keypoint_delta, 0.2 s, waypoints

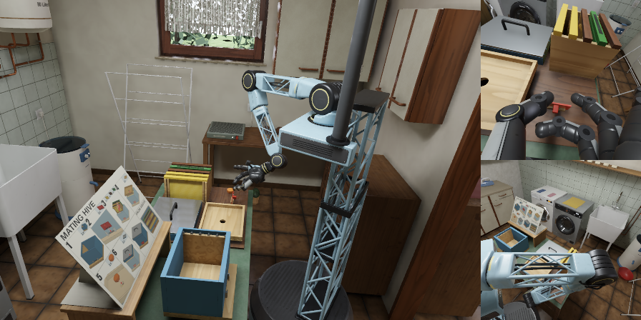R 27 883 1459, -79 61 6, -2 -12 99, 31, tips 0 -25 176, 30 126 155, 0 29 178, -30 -26 134. Camera 1012, 2 45 89, 100 -6 0

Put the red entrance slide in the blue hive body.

R523529499493490503499500495t500500500i500500500m500500500r500500495
